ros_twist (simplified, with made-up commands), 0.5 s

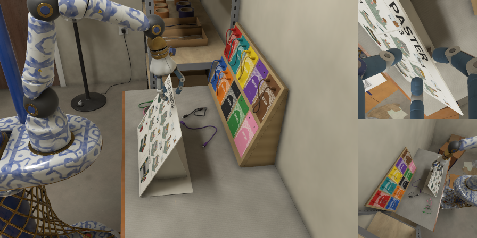R 493 39 304, 18 0 -98, 49 -87 9, 44, tips 0 -30 147, 26 15 147, -26 15 147. Base. Camera 387 -1071 963, 10 81 -57, 99 -13 -1

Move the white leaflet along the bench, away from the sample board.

twist: {linear: {x: 0.014, y: 0.003, z: -0.096}, angular: {x: -0.02, y: 0.00, z: 0.00}}
gripper: {position: 0.044}
thumb: {thumb_x: 0.000, thumb_y: 0.000, thumb_z: 0.000}
index: {index_x: 0.000, index_y: 0.000, index_z: 0.000}
middle: {middle_x: 0.000, middle_y: 0.000, middle_z: 0.000}
cmd_vel: {linear: {x: 0.000, y: 0.000}, angular: {z: 0.000}}
